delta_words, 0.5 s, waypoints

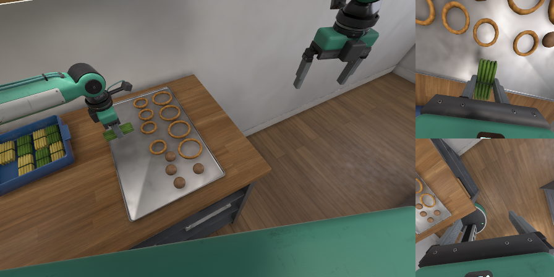R 287 290 404, 0 100 0, 99 0 14, 110. L -319 511 423, 1 100 0, 53 -1 -85, 38. Base. Camera 586, 0 80 60, 100 0 0

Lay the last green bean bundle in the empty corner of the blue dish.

R left 1 tipaway 0 L left 136 up 22 near 55 ccw 33 close 2 B500500500
